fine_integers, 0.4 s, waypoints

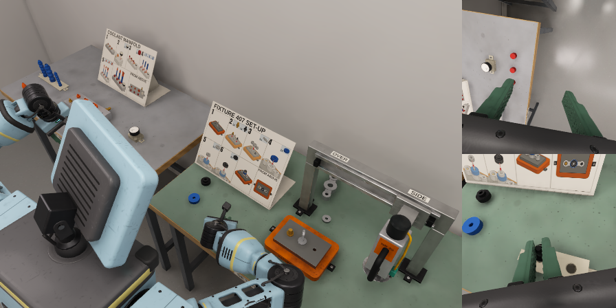R 510 -66 80, 71 27 -65, 36 -93 0, 10. L 356 502 352, 26 6 -96, -95 18 -24, 72. Base. Camera -133 -566 1248, 57 41 -71, 56 -83 -3
51049,-6570,8049,-26801,-4951,-12363,1040,35635,50203,35196,-18564,22195,-1717,7200,0,0,0

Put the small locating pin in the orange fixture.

52761,-21584,9833,-28015,-1823,-12884,0,35623,50174,35195,-18565,22195,-1709,7200,-8,0,0
